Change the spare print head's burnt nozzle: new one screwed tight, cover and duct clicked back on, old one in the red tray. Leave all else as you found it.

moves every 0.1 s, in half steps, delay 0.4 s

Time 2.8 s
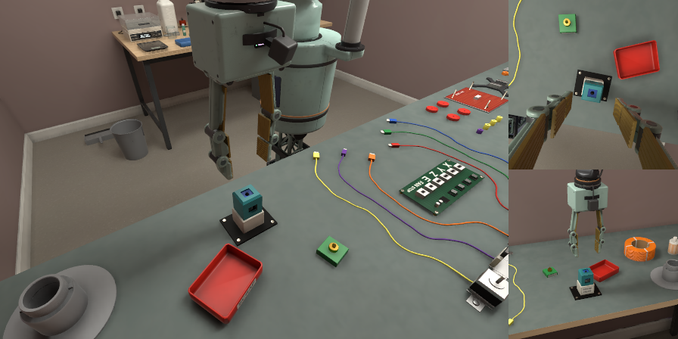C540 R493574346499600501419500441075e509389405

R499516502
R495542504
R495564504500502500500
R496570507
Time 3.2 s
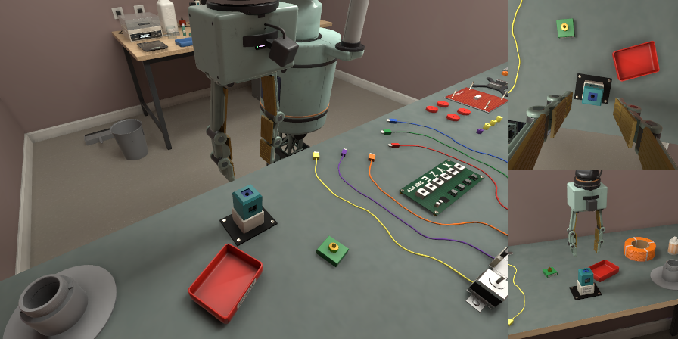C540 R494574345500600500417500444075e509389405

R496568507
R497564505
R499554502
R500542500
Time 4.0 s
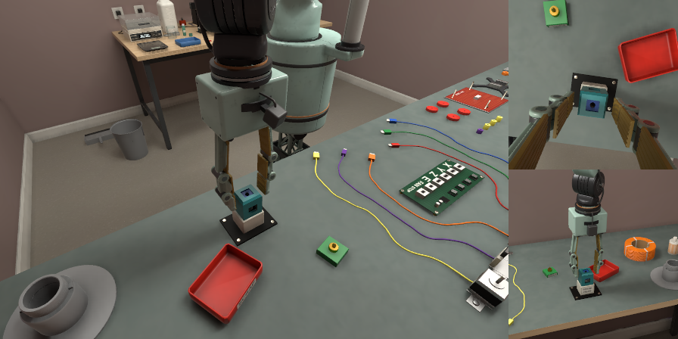C540 R493597347500600501416500445070e504403391

hold
R499500502500500500500
hold
hold
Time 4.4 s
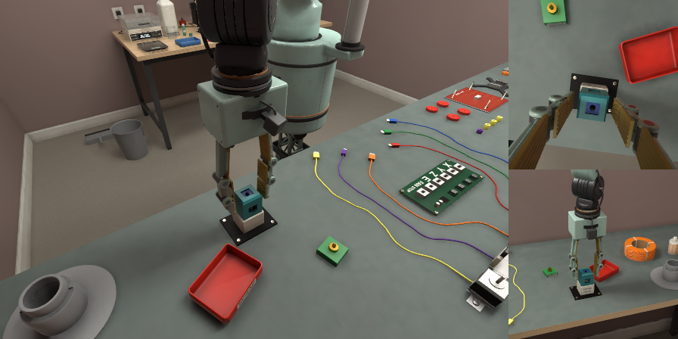C540 R493599347500600500416500445070e504405389

hold
hold
hold
R498488499
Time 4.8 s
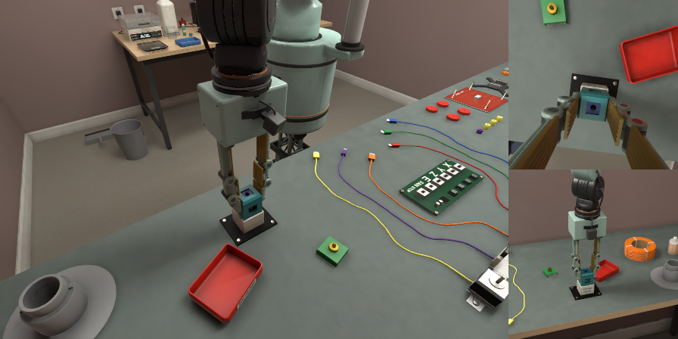C540 R493600347500600500416500446047e503405389

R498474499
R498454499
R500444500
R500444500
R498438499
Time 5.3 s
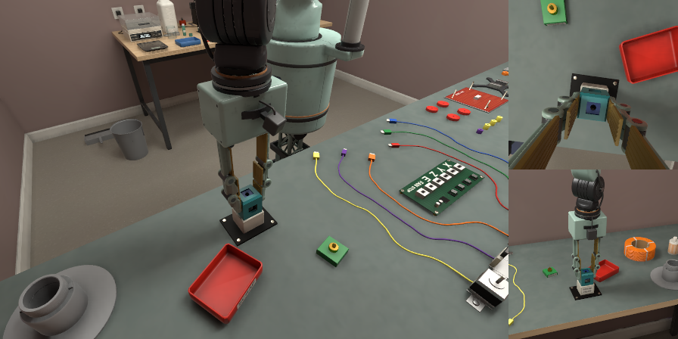C540 R493600347500600500416500446046e503405389

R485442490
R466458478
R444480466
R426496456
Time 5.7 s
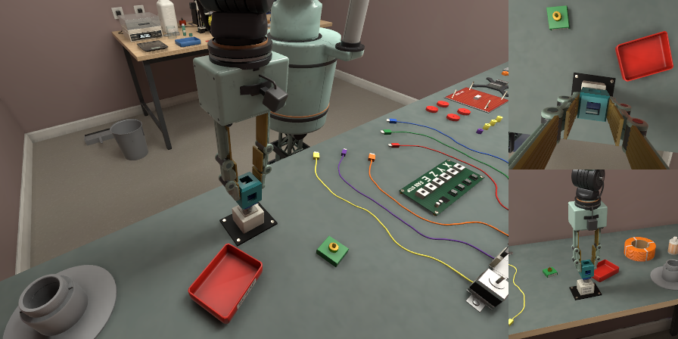C540 R492589347500600499416499446048e505397396

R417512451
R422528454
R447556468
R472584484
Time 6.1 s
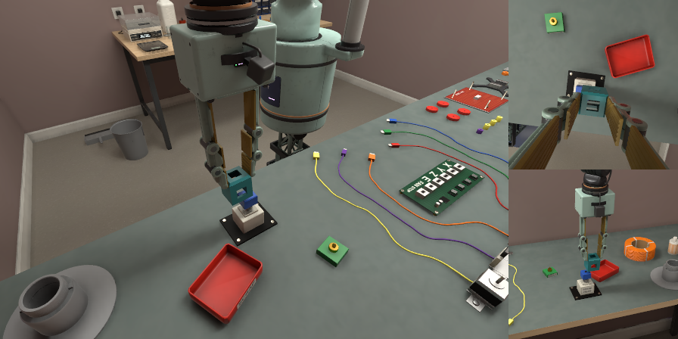C540 R486579343500600500416501446047e503394401

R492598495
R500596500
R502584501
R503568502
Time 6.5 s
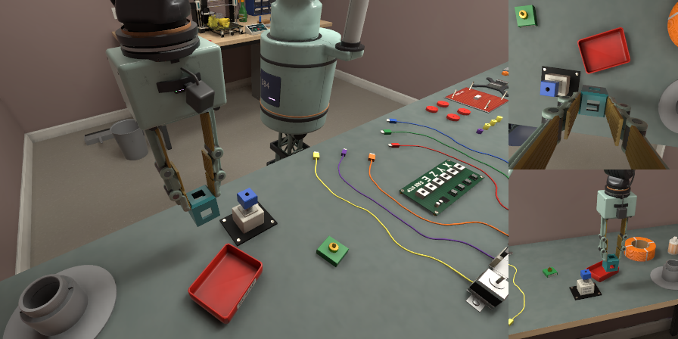C540 R470585333502600502416503446047e492403394

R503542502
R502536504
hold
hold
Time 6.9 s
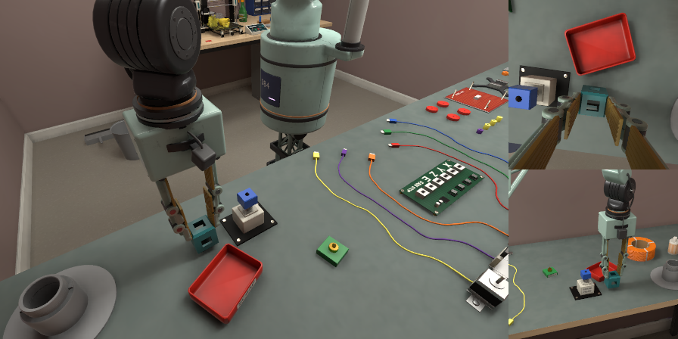C540 R469605332500600501416501446047e488417384

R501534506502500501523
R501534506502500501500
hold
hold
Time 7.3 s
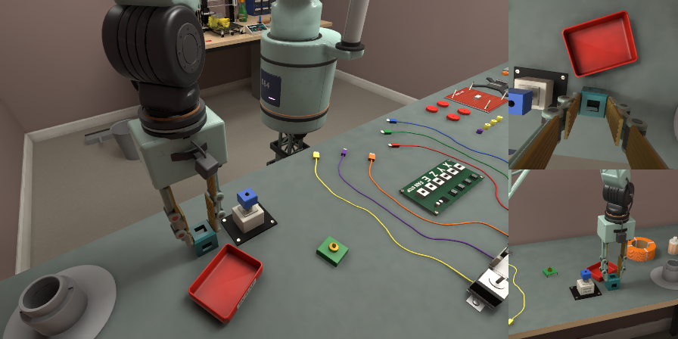C540 R469607332500600499416500446047e488418383

hold
hold
R500494500
R500478500
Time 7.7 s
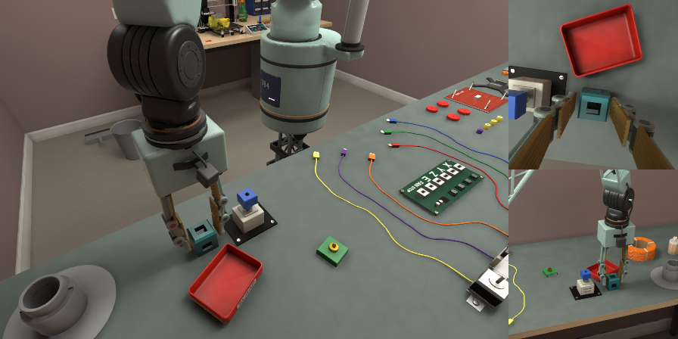C540 R469612332500600500416500446069e487421381

R500466500
R500458500
R503446502500500500484
R511428505
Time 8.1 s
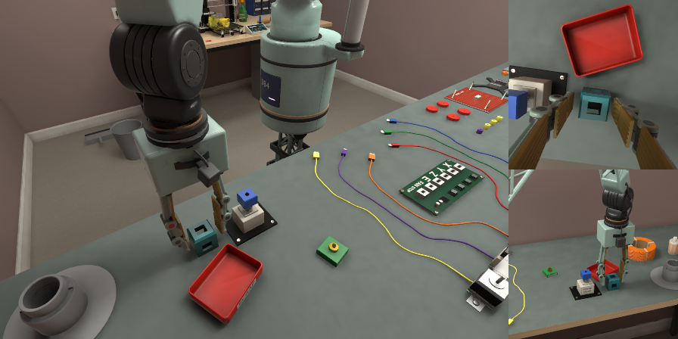C540 R469611333500600500416500446070e487420381

R531426518
R556444534
R574470544
R581488548
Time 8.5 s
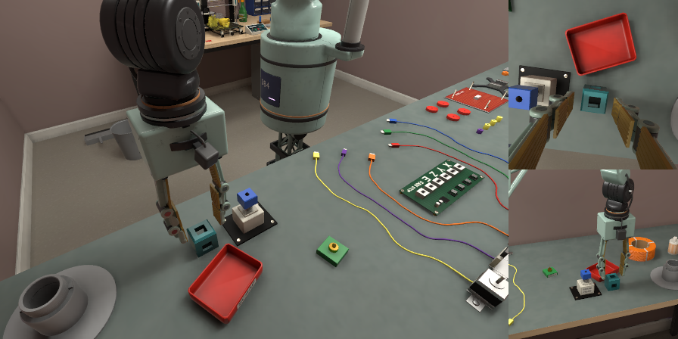C540 R469603333500600500416500446070e489413386

R573498543
R555500533
R532502521
R513502509
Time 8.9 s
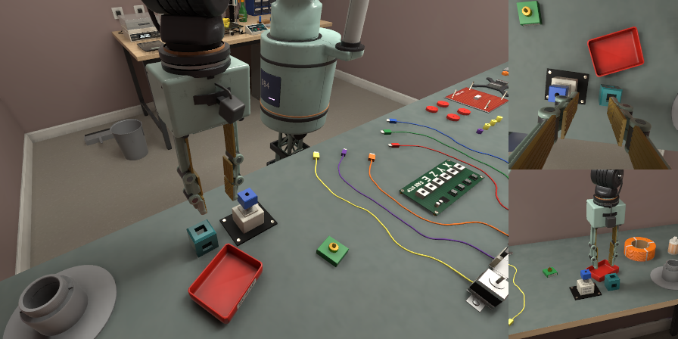C540 R478590338499600499416499446054e498401394

hold
R498500499
hold
hold
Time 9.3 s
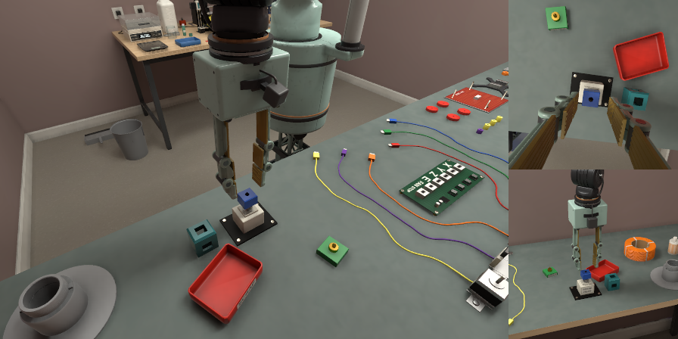C540 R492589347499600499416498446054e506397396

R500524500
R500546500
R500548500
R499532502
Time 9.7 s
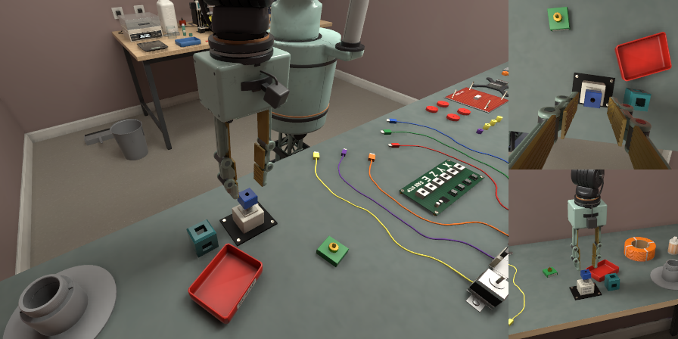C540 R493589347500600500416499446054e506398396

R502516501
R501506498
hold
R500500500500500500468
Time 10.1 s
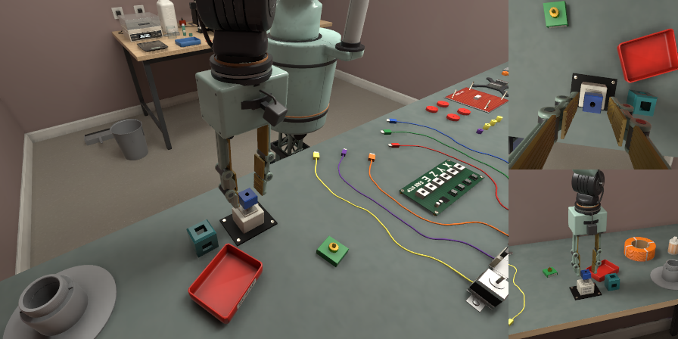C540 R493596347500600500416500446054e504403391

hold
hold
hold
hold
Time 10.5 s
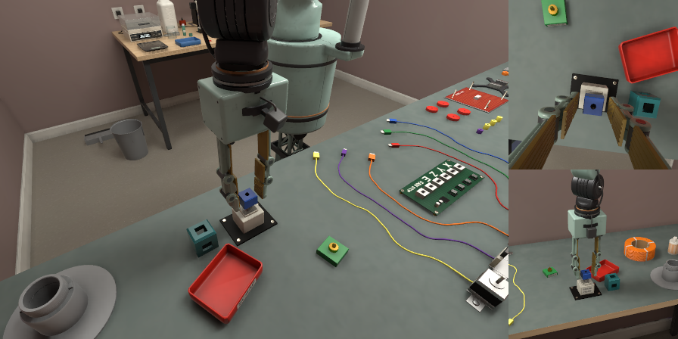C540 R493598347500600500416500446054e504404390

hold
hold
hold
R500488500
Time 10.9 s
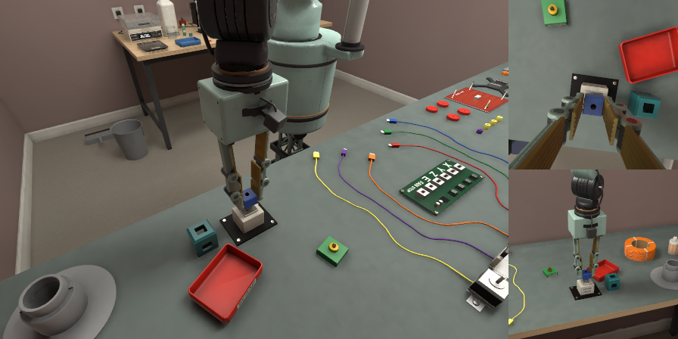C540 R493598347500600500416500446033e504404390

R500474500
R500452500
R502444501
R515454510
R532462521
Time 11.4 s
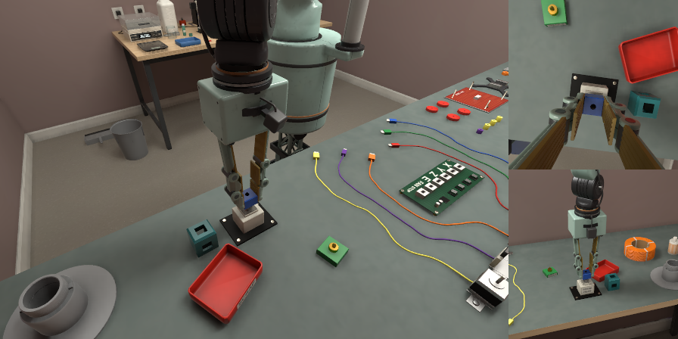C540 R493598347500600500416500446032e504404390

R555476533
R573494543
R582510546
R578524546
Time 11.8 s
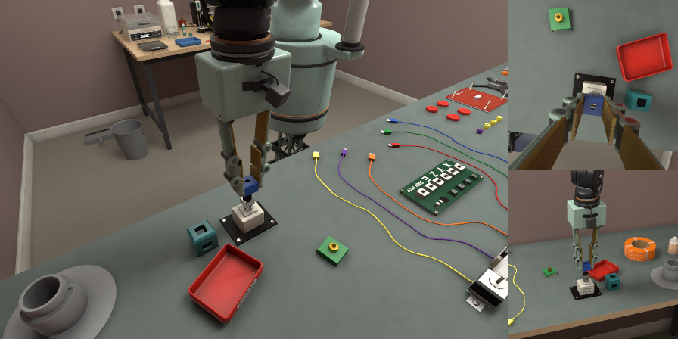C540 R494588348500600499416500446032e506396397

R553554532
R528582519
R508596505
R502594501
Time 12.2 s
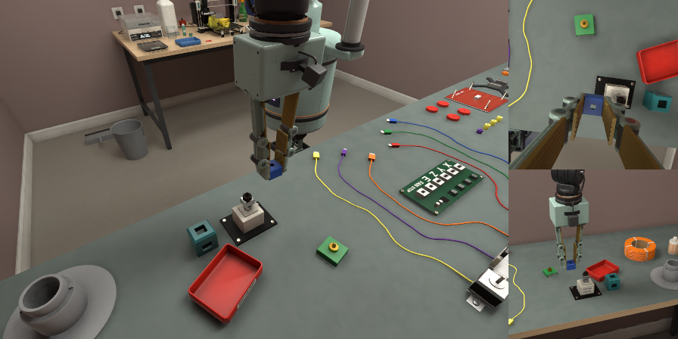C540 R508586356499600499416498446032e517391400

R500580500
R500564500
R500538500
R500520500
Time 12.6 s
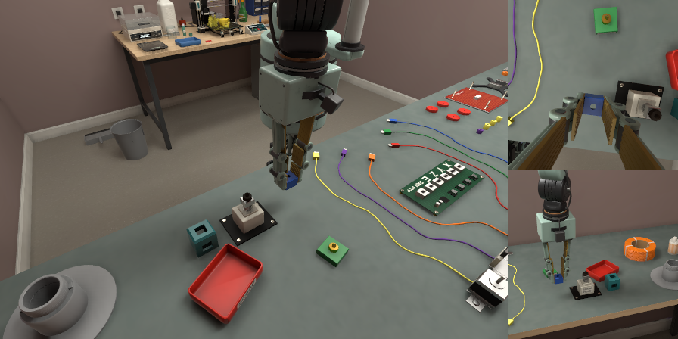C540 R516601361499600501416500446032e520402389

hold
R500502500
hold
hold
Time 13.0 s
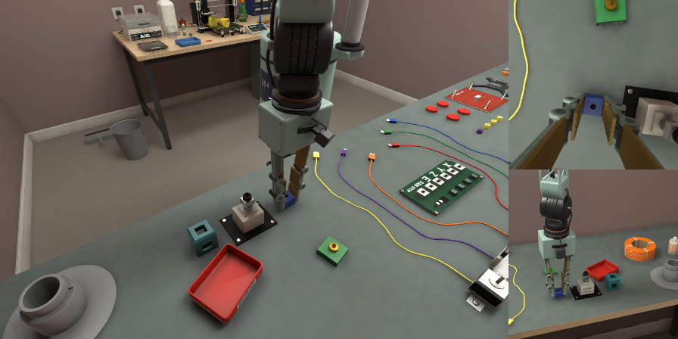C540 R516615361500600500416500446032e518414379

hold
hold
R500500500500500500522
hold
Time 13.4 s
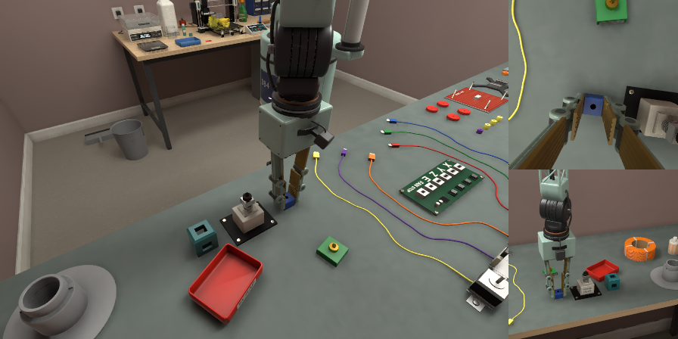C540 R516616361500600500416500446032e518415378

hold
hold
hold
hold
R500488500
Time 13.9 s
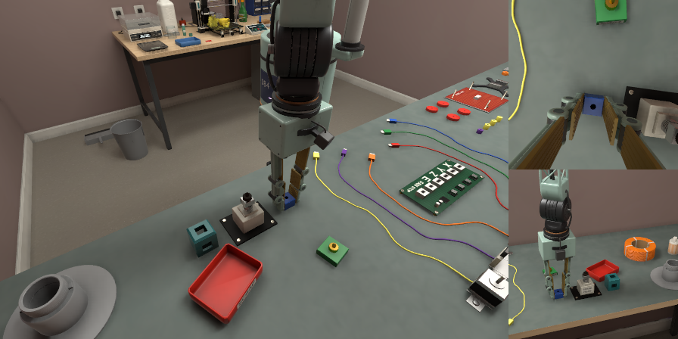C540 R516616361500600500416500446042e518415378

R500464500
R500440500500508500486
R500424500500522500500
R492418497500530500500
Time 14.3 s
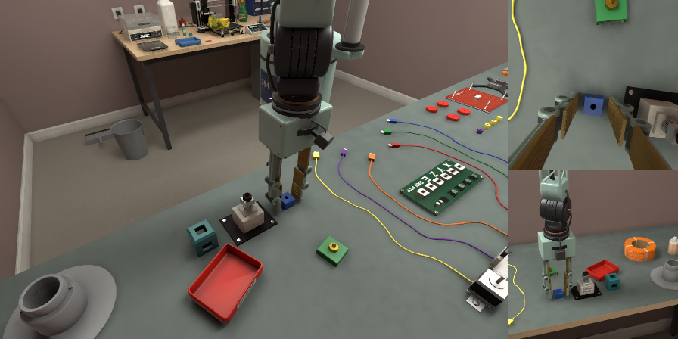C540 R516616361500600500416500446054e518415378

R480416490501532498500
R460432477503532499500
R440456463503534499500
R426480456502534501500
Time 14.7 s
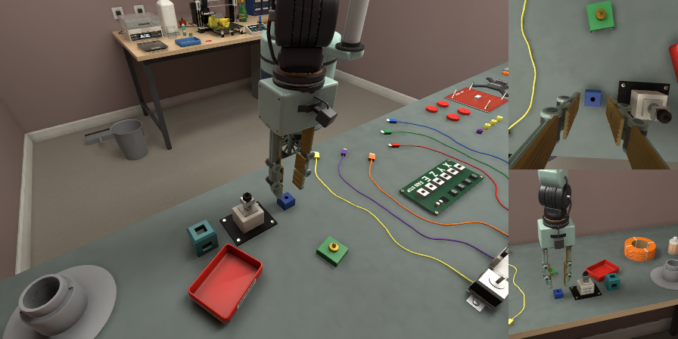C540 R516602361500600499411499455043e519405386

R422494454500534500500
R432500461500534500500
R448502471499532502500
R469502482498524503500
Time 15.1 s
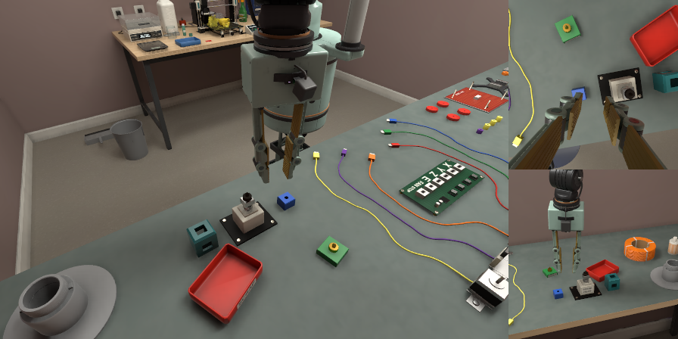C540 R506589355500600500402500479040e515395397

R488502492498512503500
hold
hold
hold
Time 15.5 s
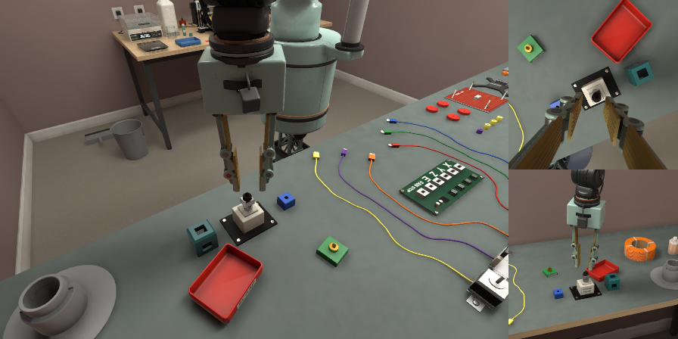C540 R493589347501600500400501503040e505397396

R500518500
R500536500
R500538500
R500526500
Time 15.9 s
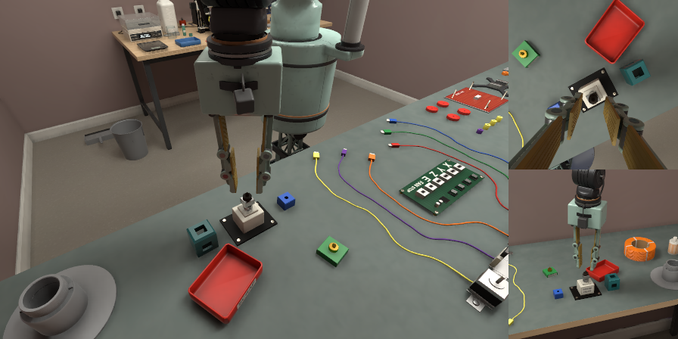C540 R493589347500600500400500506040e505398396

hold
R500504500
hold
R500500500500500500469
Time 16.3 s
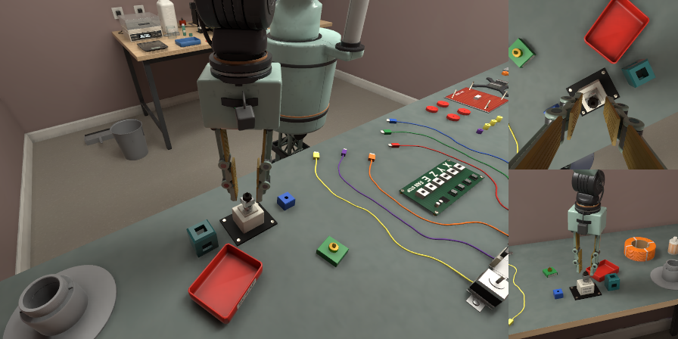C540 R493595347500600500400500506040e504402392

hold
hold
hold
hold
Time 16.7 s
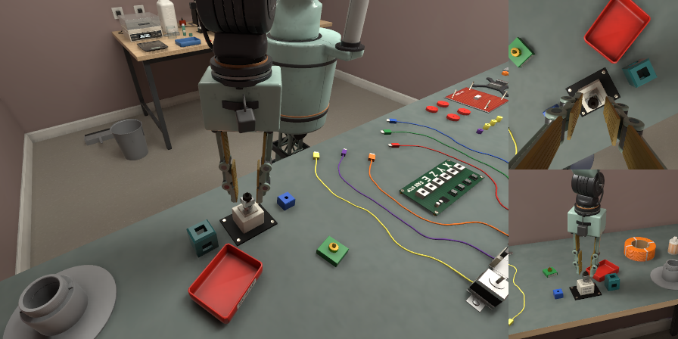C540 R493596347500600500400500506040e504403391

hold
hold
hold
R500496500500484500500
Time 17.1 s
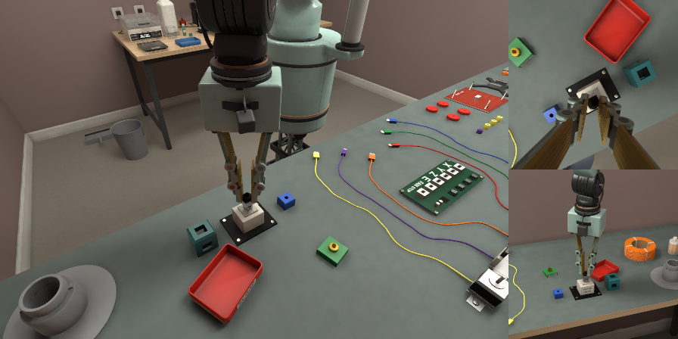C540 R493596347500600500400500506018e504403391

R500494500500464500500
R500492500500444500500
R500492500500428500500
R500492500500422500500
R500492500500420500500
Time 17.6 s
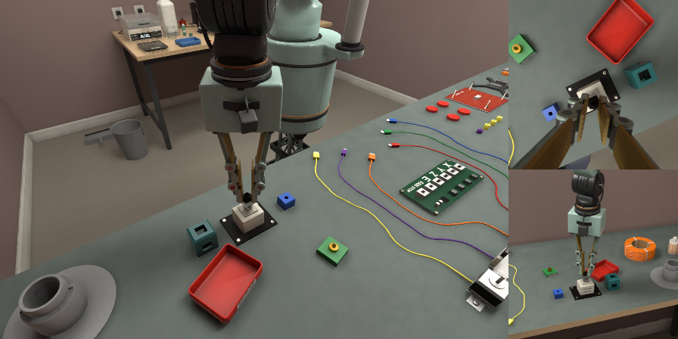C540 R493596347500600500400500498018e504403391

R500492500500420500500
R500492500500420500500
R500492500500420500500
R500492500500422500500
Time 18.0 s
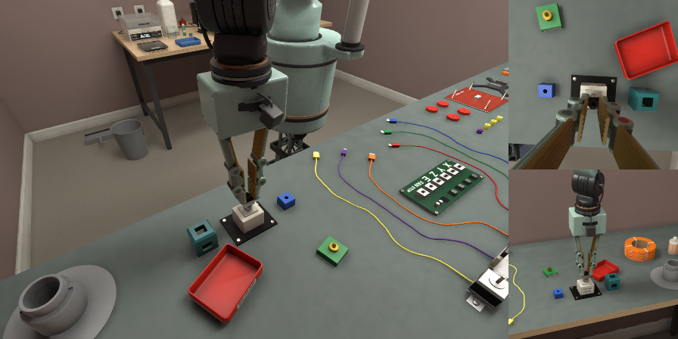C540 R493596347500600500416500446018e504403391

R500492500500422500500
R500492500500420500500
R500494500500420500500
R500494500500422500500
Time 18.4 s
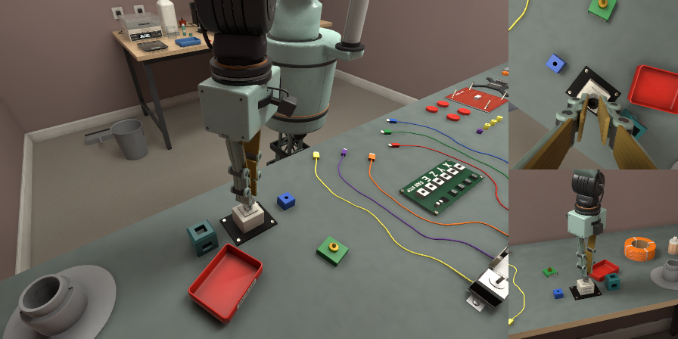C540 R493596347500600500462500408018e504403391

R500494500500422500500
R500494500500420500500
R500494500500420500500
R500494500500422500500
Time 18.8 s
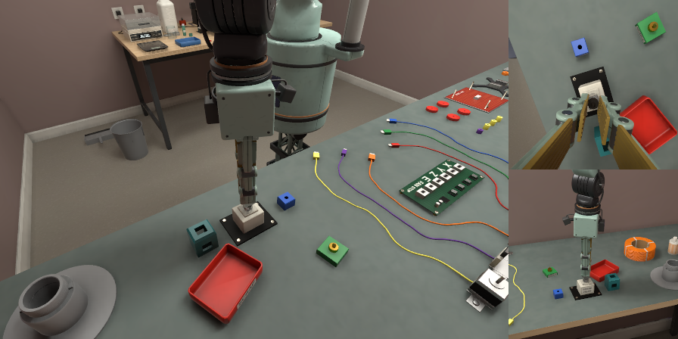C540 R493596347500600500521500402018e504403391

R500494500500422500500
R500494500500420500500
R500494500500420500500
R500494500500420500500
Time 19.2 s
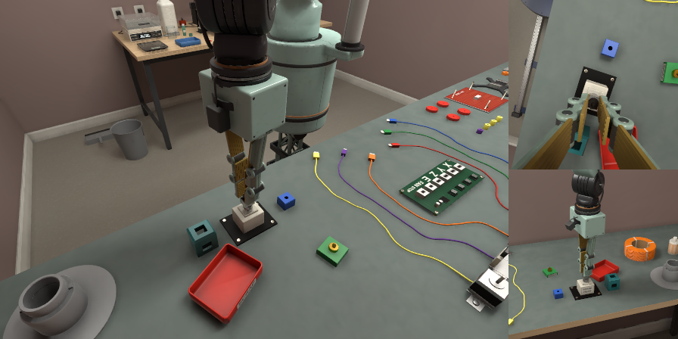C540 R493596347500600500573500432018e504403391

R500494500500422500500
R500494500500422500500
R500494500500420500500
R500494500500420500500
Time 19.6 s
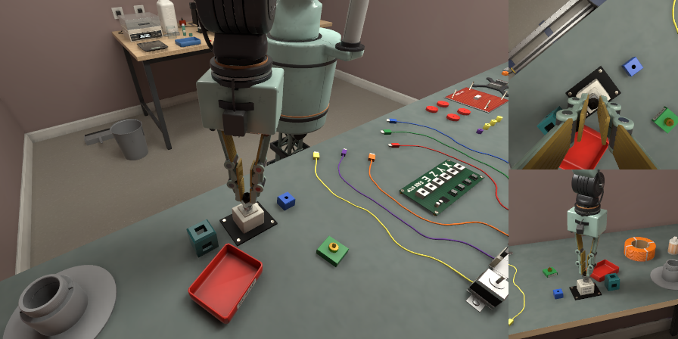C540 R493596347500600500599500486018e504403391

R500494500500422500500
R500494500500422500500
R500494500500420500500
R500494500500420500500
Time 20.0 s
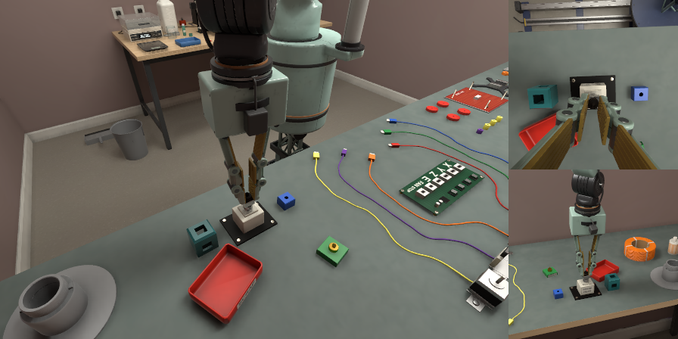C540 R493596347500600500592500539018e504403391

R500494500500420500500
R500494500500420500500
R500494500500422500500
R500494500500422500500
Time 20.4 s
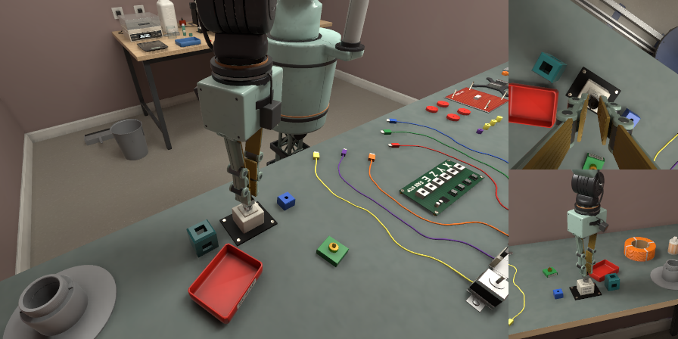C540 R493596347500600500547500588018e504403391

R500494500500420500500
R500494500500420500500
R500494500500422500500
R500494500500422500500
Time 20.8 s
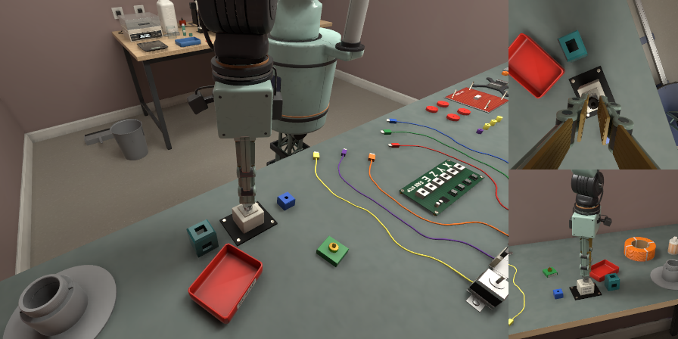C540 R493596347500600500488500599018e504403391

R500494500500420500500
R500494500500430500500
R500494500500462500500
hold
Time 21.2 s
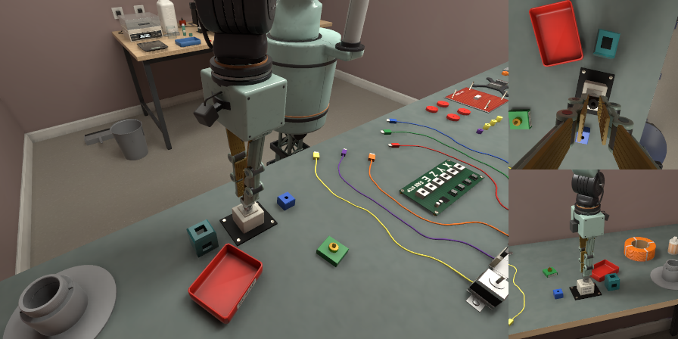C540 R493596347500600500434500575018e504403391

R500494500500498500500
hold
hold
R500494500499500502511
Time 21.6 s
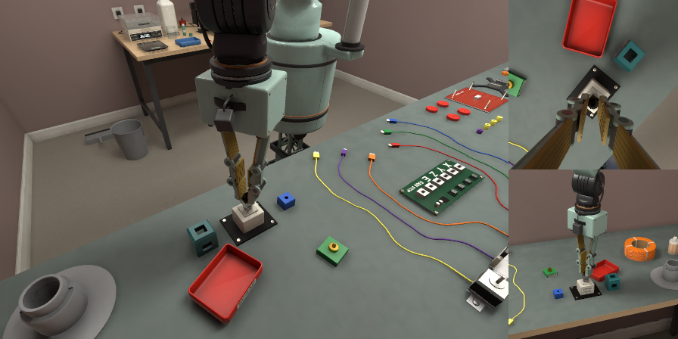C540 R493596347500600500410499543018e504403391

hold
R500496500
hold
R500502500500512500500
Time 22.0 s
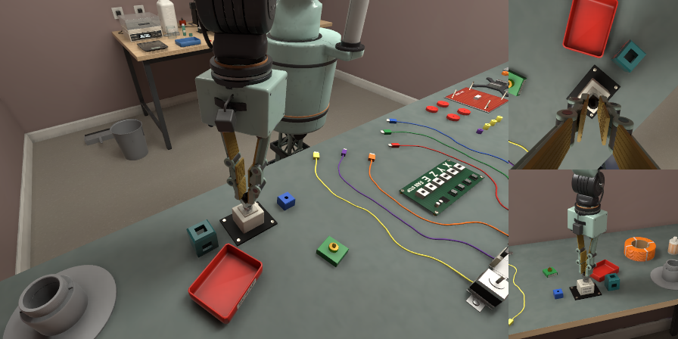C540 R493596347500600500409500542018e504403391

R500500500500542500500
R500500500500568500500
R500500500500578500500
R502500501500580500500
